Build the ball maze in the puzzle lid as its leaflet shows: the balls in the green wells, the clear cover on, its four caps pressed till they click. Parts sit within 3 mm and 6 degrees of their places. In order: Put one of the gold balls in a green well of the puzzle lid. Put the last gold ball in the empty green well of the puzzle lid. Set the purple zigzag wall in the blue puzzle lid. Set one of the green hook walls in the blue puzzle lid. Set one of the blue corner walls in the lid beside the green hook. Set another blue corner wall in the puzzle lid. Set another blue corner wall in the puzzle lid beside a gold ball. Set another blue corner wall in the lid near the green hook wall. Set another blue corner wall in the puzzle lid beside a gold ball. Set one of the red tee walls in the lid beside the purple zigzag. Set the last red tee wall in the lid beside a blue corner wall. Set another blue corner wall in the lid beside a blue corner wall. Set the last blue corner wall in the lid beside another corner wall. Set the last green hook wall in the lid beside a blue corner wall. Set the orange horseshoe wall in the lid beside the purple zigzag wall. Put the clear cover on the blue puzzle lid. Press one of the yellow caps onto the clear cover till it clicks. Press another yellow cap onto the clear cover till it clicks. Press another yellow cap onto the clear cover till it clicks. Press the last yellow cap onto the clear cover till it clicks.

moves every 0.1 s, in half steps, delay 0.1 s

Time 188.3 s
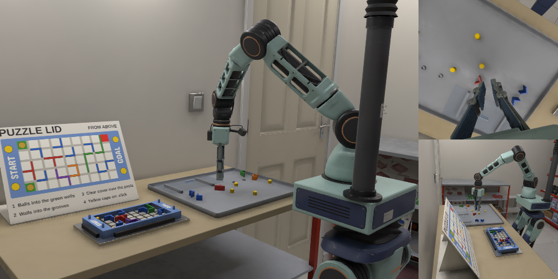C510 R513599619500600500488500401018e534480548

R518526521500504500500
R506520508
R501514502
R500508500
hold
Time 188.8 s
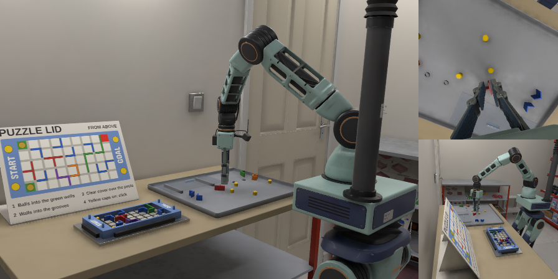C510 R517605624500600499485499401018e534483554

hold
hold
R497506500
R497512500
R497516500
R497516500
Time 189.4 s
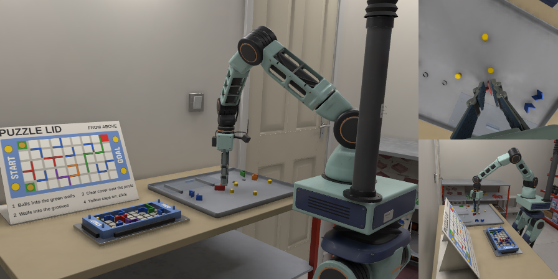C510 R516606624500600500485500401018e533484555

R500516500
R500512500
R500508500
R500504500
hold
